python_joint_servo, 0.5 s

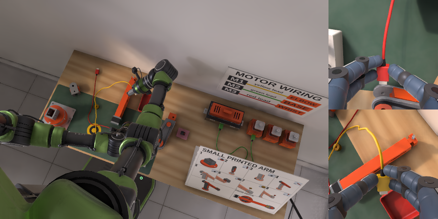R joints -17 25 47 47 -107 25, 485 51 132, -7 47 -88, 94 -25 -21, 10, tips 0 -15 144, 12 9 146, -12 14 147. L joints -64 -7 85 -42 -70 -87, 300 -62 72, 4 -7 -100, 96 27 2, 10, tips 0 15 145, 12 -10 146, -12 -14 147. Torso joints 816. Base. Camera 188 -302 1285, 24 15 -96, 52 -85 -1
right.servo_j([-0.299, 0.438, 0.822, 0.812, -1.863, 0.431])
right.gripper.move(0.010)
right.move_thumb(0.000, -0.015, 0.144)
right.move_index(0.012, 0.009, 0.146)
right.move_middle(-0.012, 0.014, 0.147)
left.servo_j([-1.110, -0.124, 1.488, -0.737, -1.230, -1.522])
left.gripper.move(0.010)
left.move_thumb(0.000, 0.015, 0.145)
left.move_index(0.012, -0.010, 0.146)
left.move_middle(-0.012, -0.014, 0.147)
torso.move(0.816)
base.move(0.000, 0.000, 0.000)

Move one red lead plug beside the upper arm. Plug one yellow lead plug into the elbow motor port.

right.servo_j([-0.298, 0.437, 0.824, 0.813, -1.863, 0.431])
right.gripper.move(0.000)
right.move_thumb(0.000, -0.005, 0.141)
right.move_index(0.012, 0.000, 0.143)
right.move_middle(-0.012, 0.004, 0.143)
left.servo_j([-1.107, -0.020, 1.275, -0.751, -1.154, -1.491])
left.gripper.move(0.000)
left.move_thumb(0.000, 0.005, 0.141)
left.move_index(0.012, 0.000, 0.143)
left.move_middle(-0.012, -0.004, 0.143)
